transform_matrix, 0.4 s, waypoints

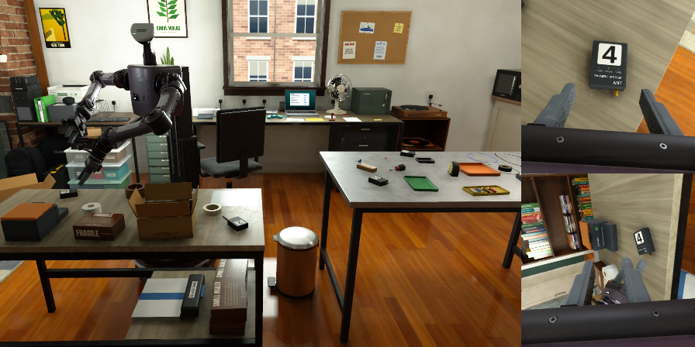R 467 -167 233, 67 59 -44, -33 -30 -90, 30. L 523 44 71, 58 -23 -78, -36 -93 0, 74. Base. Camera 1158 1778 710, -70 -63 -34, -67 74 1
right matrix: 0.665 -0.327 0.672 0.467 -0.747 -0.298 0.594 -0.167 0.006 -0.897 -0.442 0.233; gripper: 0.030
left matrix: 0.728 -0.364 0.581 0.523 -0.286 -0.931 -0.225 0.044 0.623 -0.002 -0.782 0.071; gripper: 0.074
base: 0.000 0.000 0.000

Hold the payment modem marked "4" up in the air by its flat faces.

right matrix: 0.665 -0.325 0.672 0.467 -0.747 -0.299 0.594 -0.167 0.008 -0.897 -0.441 0.233
left matrix: 0.728 -0.364 0.581 0.561 -0.286 -0.932 -0.225 0.030 0.623 -0.002 -0.782 0.019
